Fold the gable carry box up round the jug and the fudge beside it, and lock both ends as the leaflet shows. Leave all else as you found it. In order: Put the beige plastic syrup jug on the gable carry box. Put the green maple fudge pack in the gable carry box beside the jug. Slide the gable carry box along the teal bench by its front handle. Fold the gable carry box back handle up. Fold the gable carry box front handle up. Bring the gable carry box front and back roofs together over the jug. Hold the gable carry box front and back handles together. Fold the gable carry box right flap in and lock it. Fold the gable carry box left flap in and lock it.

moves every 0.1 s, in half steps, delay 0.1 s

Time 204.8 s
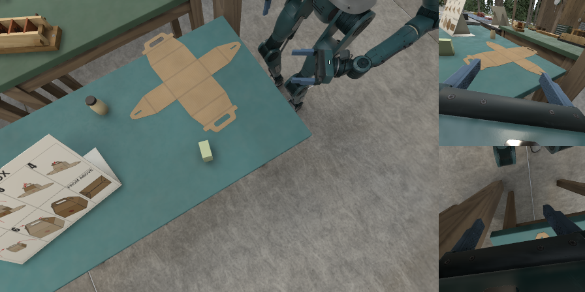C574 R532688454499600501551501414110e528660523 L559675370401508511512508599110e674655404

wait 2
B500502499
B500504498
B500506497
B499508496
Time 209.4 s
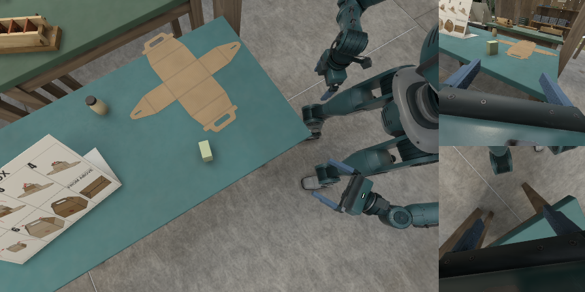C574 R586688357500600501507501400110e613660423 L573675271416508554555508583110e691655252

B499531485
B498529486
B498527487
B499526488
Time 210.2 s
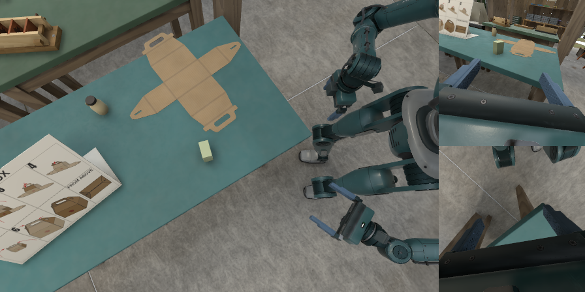C574 R591688339500600501499501400110e623660401 L570675254421508561561508579110e687655224

B499518491
B500516492
B500514493
B499512494
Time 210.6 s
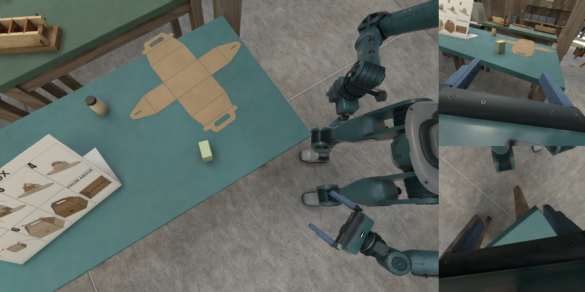C574 R592688333500600501496501400110e626660394 L569675248423508563563508577110e685655215

B499511496
B500509496
B500506497
B500504498
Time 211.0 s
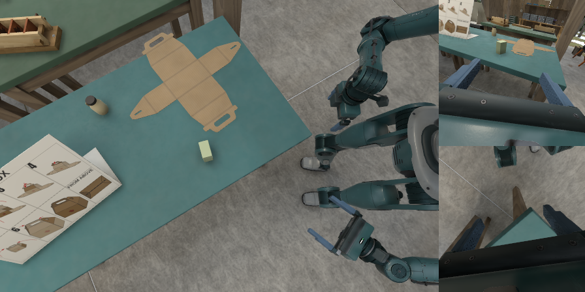C574 R593688329500600501495501400110e627660390 L569675245424508564565508576110e684655210

hold
B500502499
B501504497
B502508494
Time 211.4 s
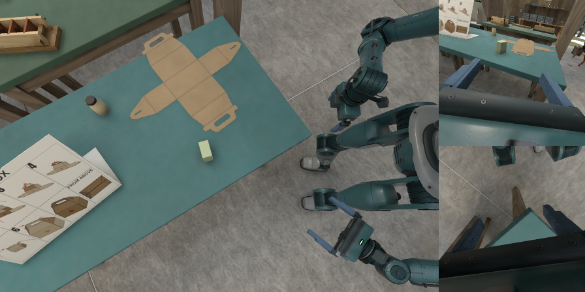C574 R593688328500600501494501400110e628660388 L568675244424508564565508576110e683655208

B504512490
B506516487
B507520484
B508523481
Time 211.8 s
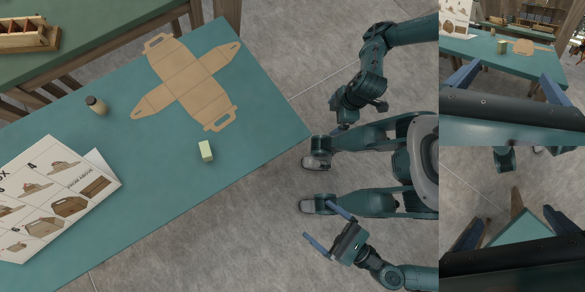C574 R592688325500600501491501400110e629660384 L565675242426508567567508574110e679655203

B510526479
B511529477
B512532475
B512534473
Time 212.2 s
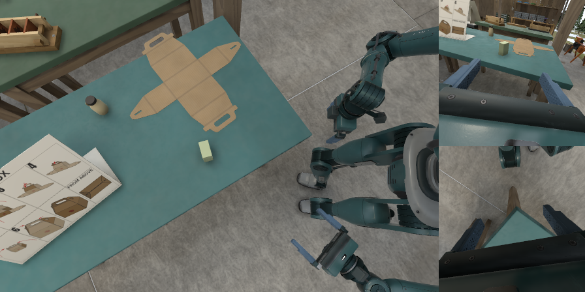C574 R589688317500600501484501401110e630660375 L556675236431508572572508569110e669655190

B513535471
B513536470
B514536470
B514537471
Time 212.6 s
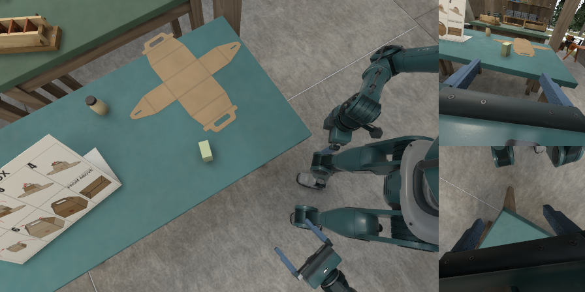C574 R585688308500600501476501403110e631660362 L545675230437508578578508562110e653655174

B513537471
B513536471
B513534472
B512532474
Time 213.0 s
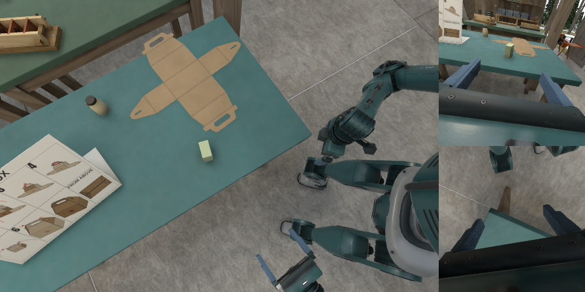C574 R579688298500600501467501406110e630660348 L533675224445508583583508555110e635655159

B511530475
B510528477
B509525480
B508521483
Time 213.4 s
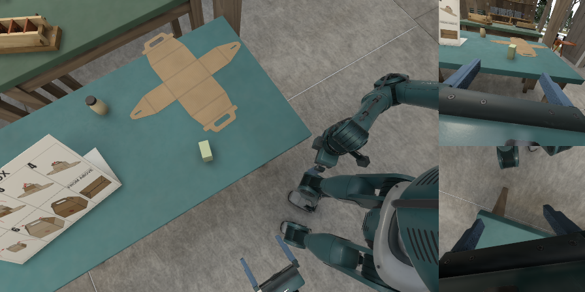C574 R574688291500600501460501408110e628660336 L522675221451508587587508548110e619655148

B506518486
B505514488
B504510492
B502506495
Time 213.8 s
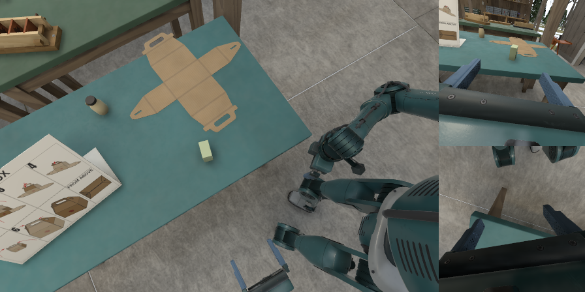C574 R572688287500600501456501410110e627660330 L516675219455508589589508545110e609655142

B501503497
B503503494
B509508487
B515513477
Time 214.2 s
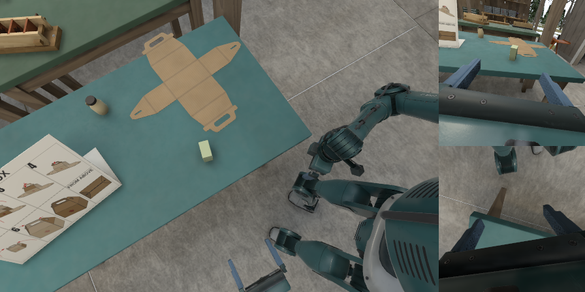C574 R571688287500600501455501411110e627660328 L515675220456508590590508543110e606655141

B521518469
B526522462
B530526455
B533528449
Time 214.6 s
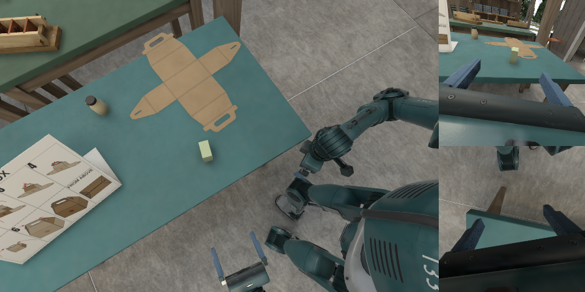C574 R564688288500600501446501416110e625660324 L502675227466508594594508534110e587655139

B536530445
B539532442
B541534439
B541534438
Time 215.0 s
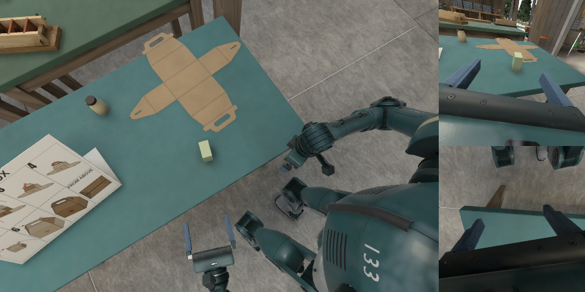C574 R555688291500600501432501427110e621660316 L482675242482508598598508517110e553655140

B541533439
B540532441
B538531444
B534529448
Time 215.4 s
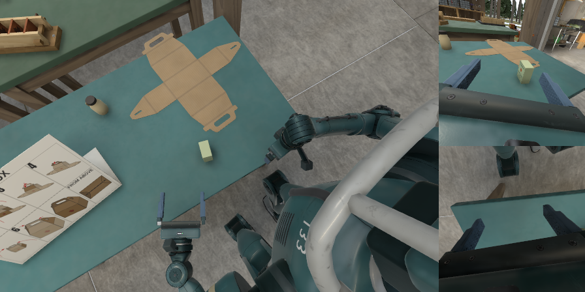C574 R545688297501600501420501440110e614660309 L464675262501508600600508499110e514655149

B531526453
B527523459
B522519466
B516514474
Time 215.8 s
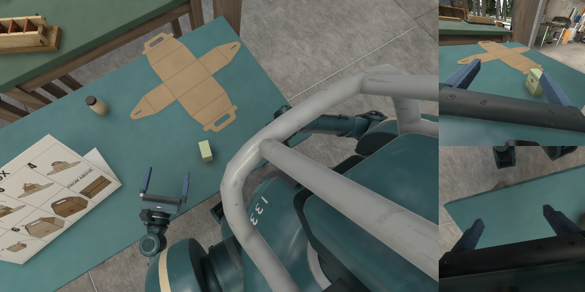C574 R538688302501600500412501452110e608660304 L454675279515508599599508485110e486655161

B511510483
B505505491
hold
hold
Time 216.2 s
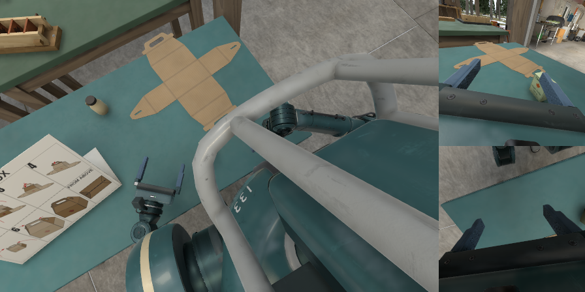C574 R536688304501600500410501456110e606660303 L451675284519508598598508480110e475655166

hold
hold
hold
hold
hold
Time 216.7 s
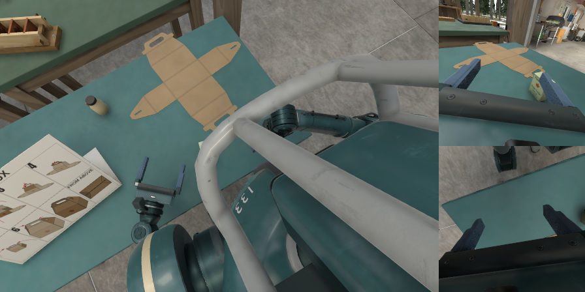C574 R536688304501600501410501456110e606660302 L451675284519508598598508480110e476655166

hold
L498504504498500504500
L494508506498498508500
L494510508497498510500
L493512510497498514500
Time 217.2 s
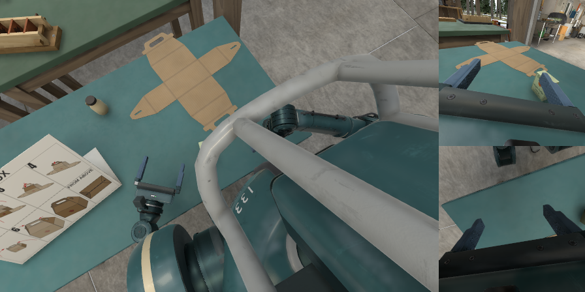C574 R536688304501600501410501456110e606660302 L450676285518509598598511481110e475655167

L488514514495498518500e494508511
L484516517496498520500
L482520517494496524500
L478520520494496528500
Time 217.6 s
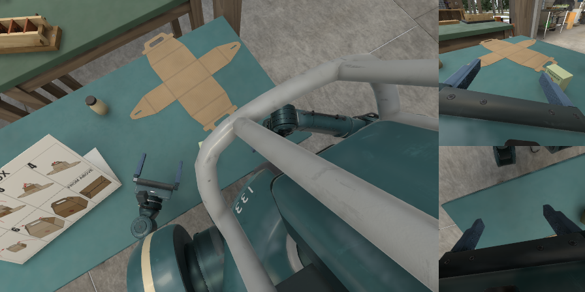C574 R536688304501600501410501456110e606660302 L447680288515515598595524482110e474657169

L474518523495496531500e488514518
L471516525494494536500e491516520
L467514528495492538500
L464510528495494543500
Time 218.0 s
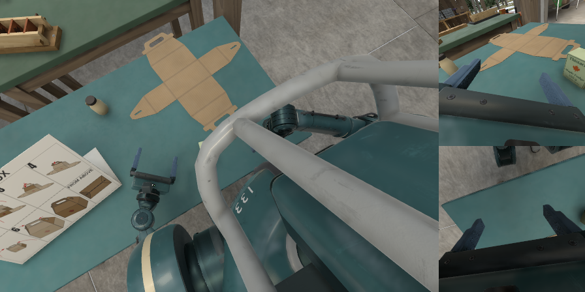C574 R536688304501600501410501456110e606660302 L441683293506522597587547484110e471660173

L459506530495494547500
L457500534499492549500
L453492536499492552500e479512530
L452482538501492557500e473510529
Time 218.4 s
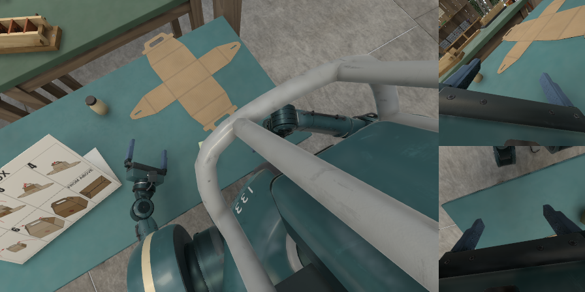C574 R536688304501600501410501456110e606660303 L432684301492524597565575487110e467663178

L452472538502492560500e474512531
L456464540503492563500e477512535
L459452542505494566500
L466442543509496568500
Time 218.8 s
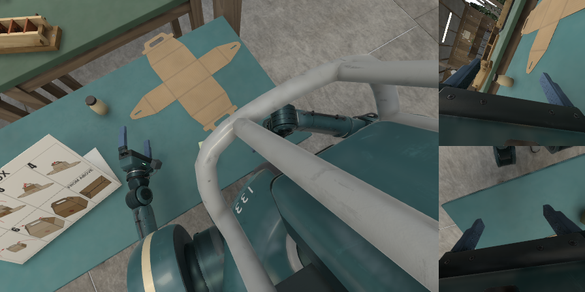C574 R536688304501600501410501456110e606660302 L422677310478515596524597490110e460665185

L472434544510496571500
L481428544512496575500
L492420544514498576500
L505416541516500577500e471502541
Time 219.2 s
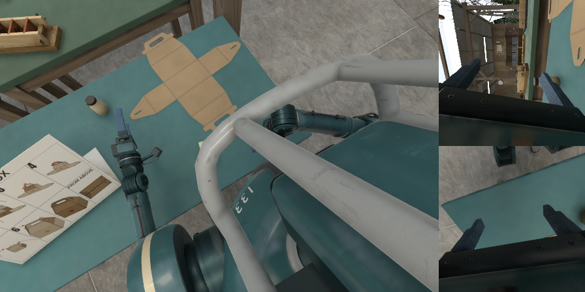C574 R536688304501600501410501456110e606660302 L416662319473493596468595498110e454667194

L519416540516500579500e475502543
L535412544516504588500e470498547
L544420540515506585500e467494544
L554434536516506584500e468492542
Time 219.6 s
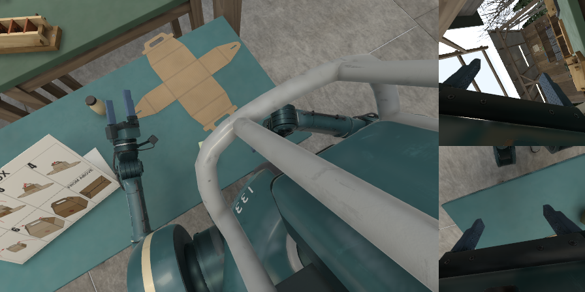C574 R536688304501600501410501456110e606660302 L421644329487469594420559508110e447667204

L563444531515508585500e468490542
L568458530514510585500e467488541
L571474529511512585500e467484541
L570490526509514584500e469482540
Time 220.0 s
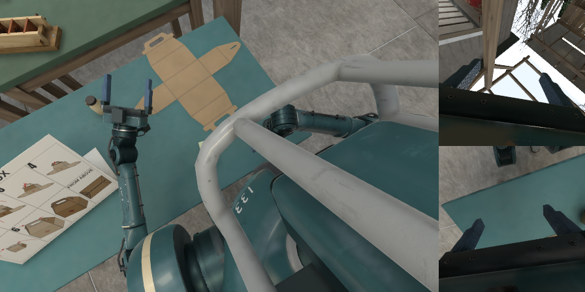C574 R536688304501600501410501456110e606660302 L435633336518460590402496518110e440665213

L565506526509514584500e470480538
L556522523506512585500e468480538
L545534522503512583500e469478536
L532544522499512581500e470476534
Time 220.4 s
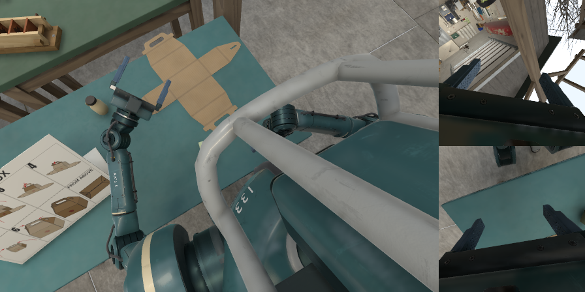C574 R536688304501600501410501456110e606660302 L449635342549478585427437526110e434661222

L514552521498512580500e472474535
L497558519494510579500e474474531
L482560517491508577500e475472530
L465558515489506576500e476472528
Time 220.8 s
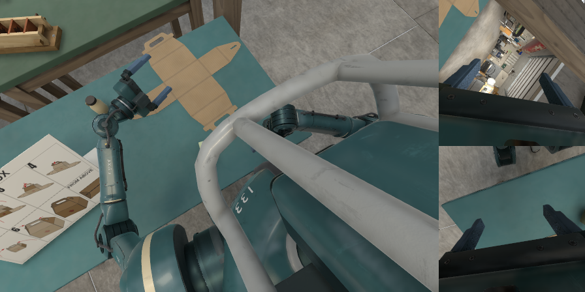C574 R536688304501600501410501456110e606660302 L451647346559514580478408533110e428656229

L449554514488504573500e477472526
L435546511488500569500e478472524
L426540508486498565500e480472521
L418532504484498564500e481472522
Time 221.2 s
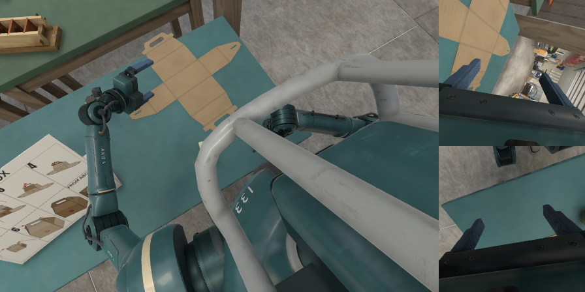C574 R536688304501600501410501456110e606660302 L438658349543551575529414541110e423650235

L411522500484496559500e482472520
L408512498484492555500e484474517
L407502495483490552500e486474517
L409494492485490549500e487476516
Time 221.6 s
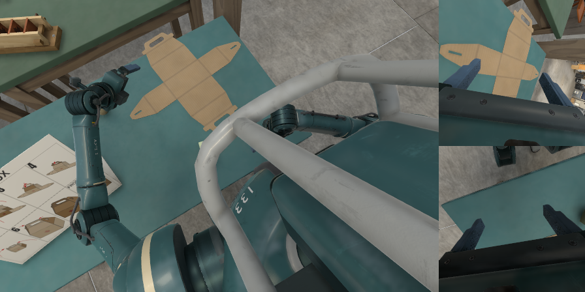C574 R536688304501600501410501456110e606660302 L419662348512573568561441553110e419644239

L413488489485490544500e487478511
L419482486485488540500e489478512
L424478484487488536500e491480509
L431476485489490533500e492482507
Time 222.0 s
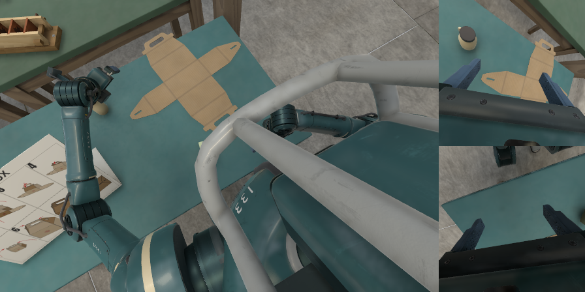C574 R536688304501600501410501456110e606660302 L400659346482579558571469563110e416638242

L438476485489490528500e494484508
L447474485491490525500e494486508
L455476487493490521500e494488506
L461480488494490520500e495490504
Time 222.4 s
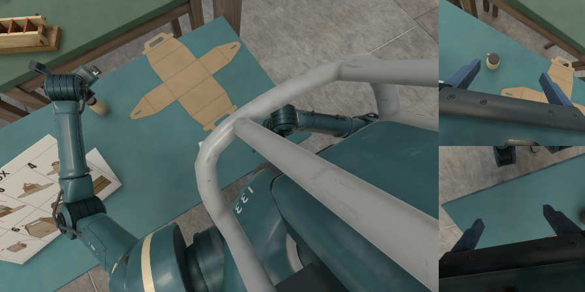C574 R536688304501600501410501456110e606660302 L387654342461577550571489570110e414635243

L469482490494492515500e496492503
L480486491497496510500e498494504
L487490495499498506500
L492496498498498504500
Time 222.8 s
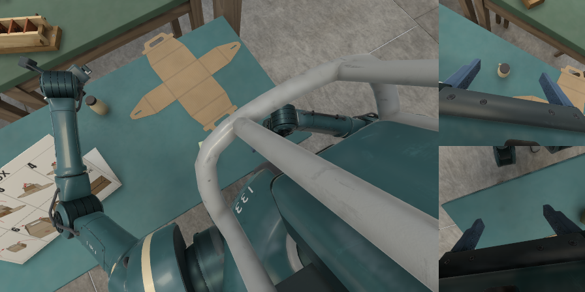C574 R536688304501600501410501456110e606660302 L381650340452575546568499574110e414633244

L498500499
hold
hold
hold
R499500502
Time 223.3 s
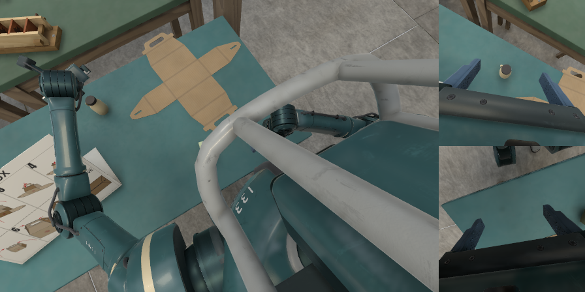C574 R536688304501600501410501456110e606660302 L380650340451574545567500574110e414632244

R492500507503500504500
R483498514507500508500
R475494521511500513500
R465492531516498517500
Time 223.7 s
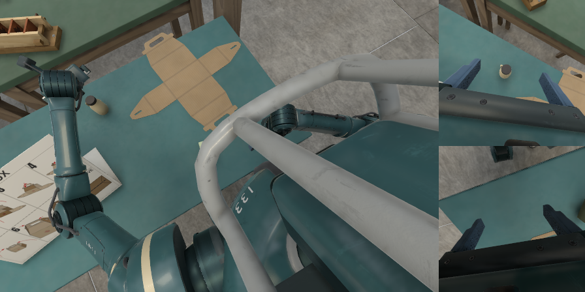C574 R534688306497600504410499456110e606660303 L380650340451574545567500574110e414632244

R456488540520496522500
R449480548525496525500
R443472556530494530500
R436460563535492532500
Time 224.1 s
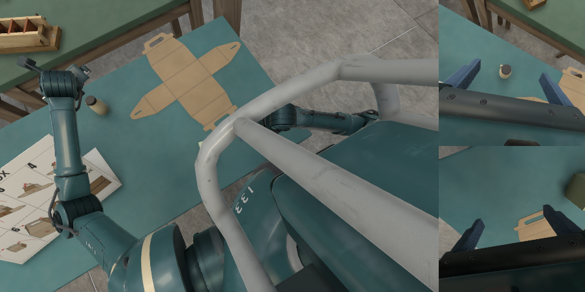C574 R524684315479596520412491453110e605659305 L380650340451574545567500574110e414632244

R434446569542490536500
R428432570548488537500
R427414568553484537500
R427396563559480538500e496496512
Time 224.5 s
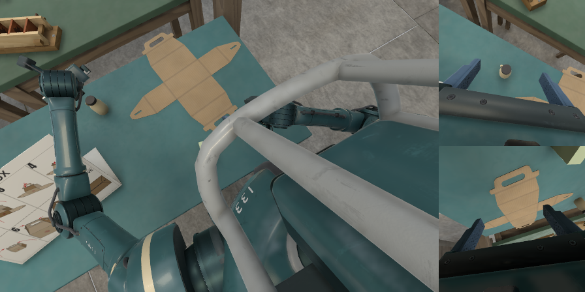C574 R508671330453576545420486441110e604658308 L380650340451574545567500574110e414632244

R432380554566478538500
R438364539571476536500
R444354520578472533500
R451348499584470529500
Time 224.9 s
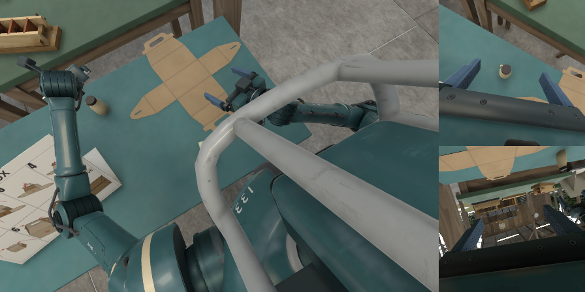C574 R494644341428531562435501424110e602656311 L380650340451574545567500574110e414633244

R458346473590470528500
R467354448594470523500
R475368423596470520500
R482390402599470515500
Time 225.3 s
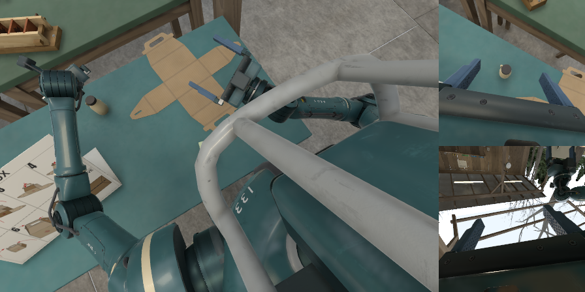C574 R485612333414478546449544426110e601653315 L380650340451574545567500574110e414633244

R488416387601470511500
R494446376603472507500
R497476374603474503500
R499506379603476499500
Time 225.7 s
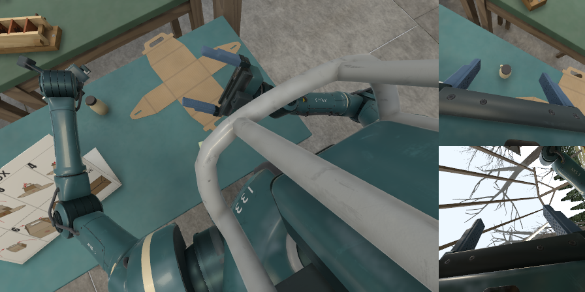C574 R483596308411454498457584467110e600651318 L380650340451574545567500574110e414633244

R501536392600478495500e494484520
R504560409597480493500e493490512
R504578429594484489500e493488512
R504588450591486487500e492486514
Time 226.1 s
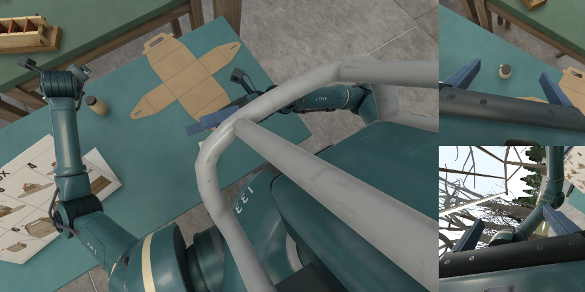C574 R483605286413476456462588528110e599647323 L380650340451574545567500574110e414633244

R505594473585486485500e494484515
R509596496580490482500e495484513
R511592513574492481500e495486513
R513586527568494480500e495488513
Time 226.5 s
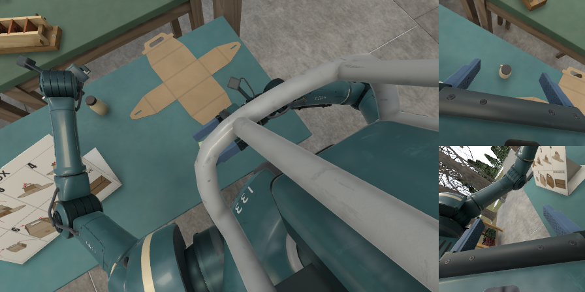C574 R485626282417519447466559574110e598644325 L380650340451574545567500574110e414633244

R511576538561496480500e496486512
R513564543553498481500e497488510
R517554545548500483500e498490508
R517544545541500483500e498492508
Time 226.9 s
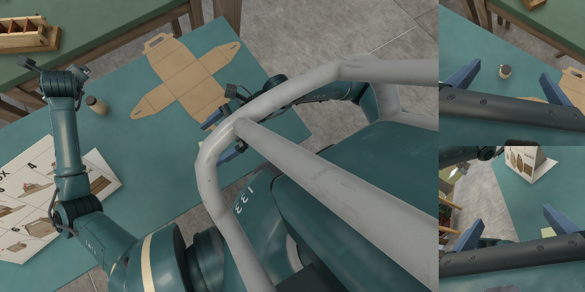C574 R487641290423551461470525592110e597641328 L380650340451574545567500574110e414632244

R514534542535502485500e496492507
R511526535529502488500e497494505
R510518528521502491500e498496504
R507512522513502493500e498496504
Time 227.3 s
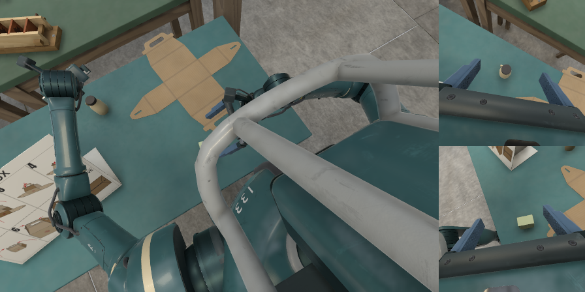C574 R490649299429567477473504596110e597640329 L380650340451574545567500574110e414633244

R503506511509500496500e498498504
R503502504
R500500500
hold
hold
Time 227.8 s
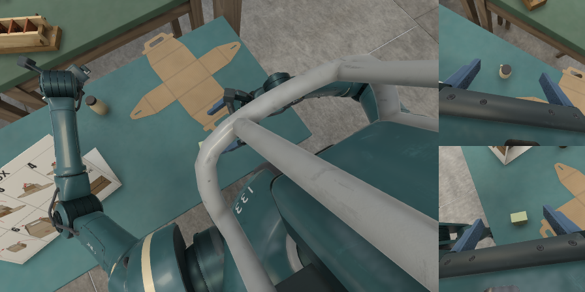C574 R491650301431570481473500596110e597639329 L380650340451574545567500574110e414633244

hold
R500506500e501508498 L500506500e500506500
R500520500e501520498 L500520500e500520500
R500532500e500532500 L500534500e500534500
R500542500e503540499 L500544500e501540498
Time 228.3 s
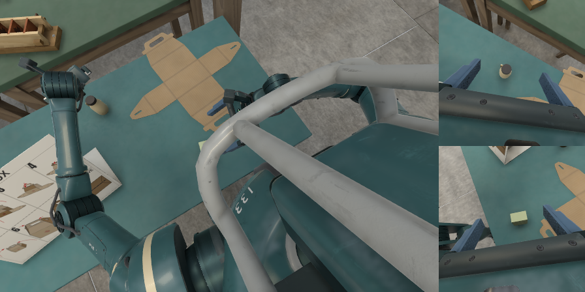C574 R491652301431570481473500596110e597641329 L380652340451574545567500574110e414635244

R500548500e505542496 L500548500e501542498
R500546500e504542497 L500544500e501540498
R500540500e500540500 L500540500e498540499
R500538500e499540502 L500538500e498540499
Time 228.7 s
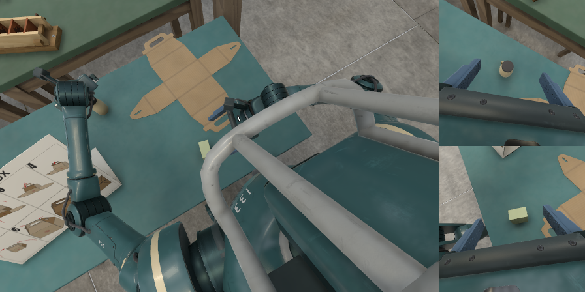C574 R491662301431570481473500596110e597650329 L380662340451574545567500574110e414644244

R500540500e500540500 L500538500e500540500
R500540500e500540500 L500540500e500540500
R500542500e501540498 L500542500e500542500
R500540500e500540500 L500540500e500540500
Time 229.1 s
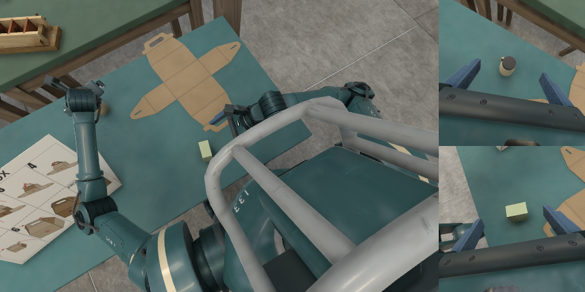C574 R491671301431570481473500596110e597659329 L380671340451574545567500574110e414652244

R500540500e500540500 L500538500e500540500
R500538500e500540500 L500540500e500540500
R500536500e499538502 L500538500e500538500
R500534500e498536504 L500534500e499538502
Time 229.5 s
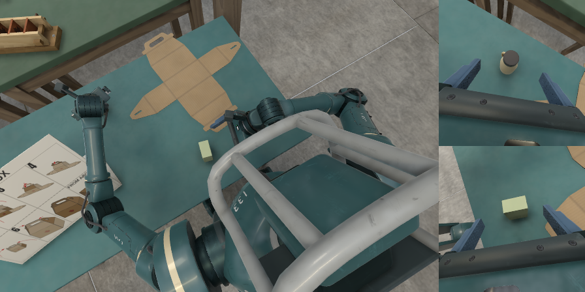C574 R491680301431570481473500596110e597668329 L380680340451574545567500574110e414661244

R500526500e497534505 L500524500e498534504
R500512500e496520503 L500512500
Re499504502
hold
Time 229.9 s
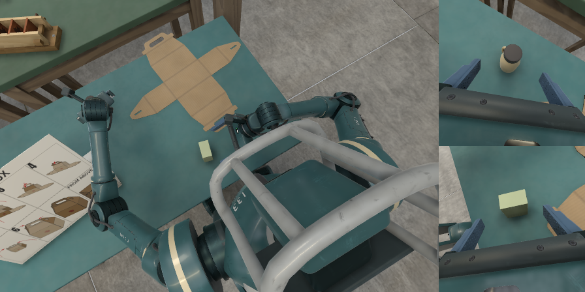C574 R491685301431570481473500596110e597675329 L380685340451575545567500574110e414668244

hold
R485518499500500500494 L492518507500500500487e496494498
R470532497500500500487 L483534511500500500473e494490499
R461540497 L476540515e499496502
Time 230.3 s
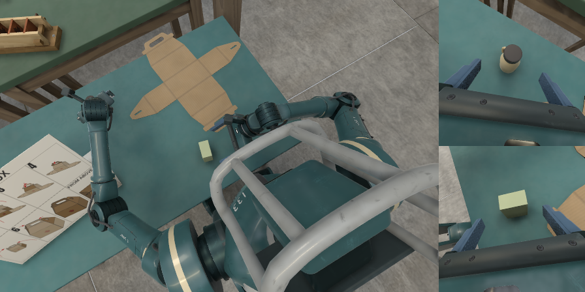C574 R490686301431570481473500596104e596675329 L380686340451574545567500574104e413667244

R461542497498502499497 L478540515500500500484
R464538494 L482538517
R469532495500500500497 L482536517e505498512
R472530494 L482534517502500501497
